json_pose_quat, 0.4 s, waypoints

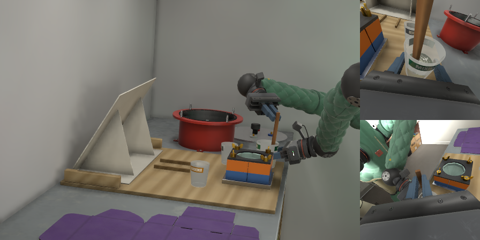R 586 -431 189, -18 91 -37, 98 20 0, 11. L 601 -448 51, 82 -47 -32, -50 -87 0, 67. Base. Camera 1301 1446 576, -20 -96 -21, -98 19 7
{"right": {"position": [0.586, -0.431, 0.189], "rotation": [0.434, -0.523, -0.641, -0.357], "gripper": 0.011}, "left": {"position": [0.601, -0.448, 0.051], "rotation": [0.150, 0.786, -0.212, 0.562], "gripper": 0.067}, "base": [0.000, 0.000, 0.000]}

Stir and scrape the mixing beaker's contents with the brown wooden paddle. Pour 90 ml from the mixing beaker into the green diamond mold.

{"right": {"position": [0.621, -0.486, 0.185], "rotation": [0.433, -0.523, -0.640, -0.360], "gripper": 0.000}, "left": {"position": [0.600, -0.449, 0.051], "gripper": 0.064}, "base": [0.000, 0.000, -0.001]}
